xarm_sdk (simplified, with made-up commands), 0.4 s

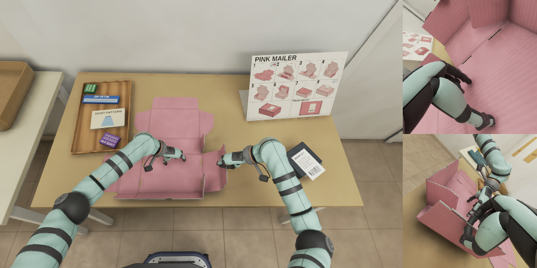R 485 -206 107, 2 17 -98, 14 98 17, 0, tips 15 32 89, 16 45 90, 5 38 53. L 546 -14 14, 1 -3 -100, -18 98 -3, 47, tips 16 4 103, 13 -75 106, 5 -36 62. Base. Camera 178 -86 897, 49 -4 -87, -1 -100 4
right.set_servo_cartesian([484.6, -206.1, 106.6, 170.0, 0.0, 172.0])
right.set_gripper_position(0)
right.move_thumb(14.7, 32.5, 89.1)
right.move_index(16.0, 44.9, 89.8)
right.move_middle(5.3, 38.0, 52.7)
left.set_servo_cartesian([545.7, -14.4, 14.1, -178.5, 0.3, -169.9])
left.set_gripper_position(493)
left.move_thumb(15.5, 3.8, 103.4)
left.move_index(13.1, -74.8, 106.3)
left.move_middle(5.2, -36.5, 62.4)
base.move(0.0, 0.0, 0.0)

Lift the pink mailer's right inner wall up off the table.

right.set_servo_cartesian([486.3, -231.4, 91.4, 163.3, -0.1, 172.1])
right.set_gripper_position(1)
right.move_thumb(14.5, 32.2, 88.6)
right.move_index(15.9, 46.0, 89.9)
right.move_middle(5.3, 38.1, 52.7)
left.set_servo_cartesian([544.8, -13.7, 3.8, -178.2, 0.0, -169.9])
left.set_gripper_position(499)
left.move_thumb(18.1, 3.1, 103.4)
left.move_index(13.4, -77.4, 106.0)
left.move_middle(5.2, -36.6, 62.1)
base.move(0.0, -0.1, 0.0)
